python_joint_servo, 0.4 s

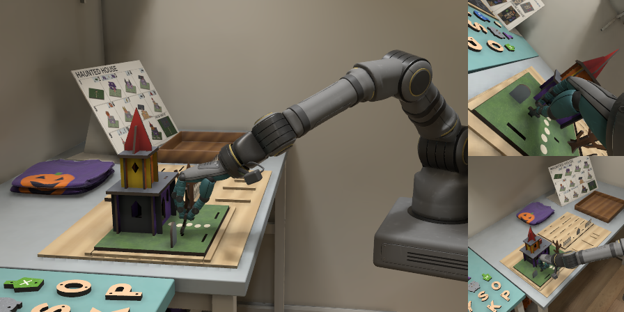R joints -71 41 -18 73 -46 33 76, 457 487 63, 29 9 -95, 91 29 30, 0, tips 13 32 105, 18 45 106, 3 45 106. Torso joints 401. Base. Camera -58 1367 415, 42 -88 -23, -90 -43 -1
arm.servo_j([-1.239, 0.721, -0.314, 1.268, -0.797, 0.573, 1.322])
arm.gripper.move(0.000)
arm.move_thumb(0.013, 0.032, 0.105)
arm.move_index(0.018, 0.045, 0.106)
arm.move_middle(0.003, 0.045, 0.106)
torso.move(0.401)
base.move(0.000, 0.000, 0.000)

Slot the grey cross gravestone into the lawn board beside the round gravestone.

arm.servo_j([-1.247, 0.720, -0.323, 1.283, -0.803, 0.564, 1.339])
arm.move_thumb(0.014, 0.039, 0.103)
arm.move_index(0.017, 0.042, 0.104)
arm.move_middle(0.004, 0.043, 0.104)
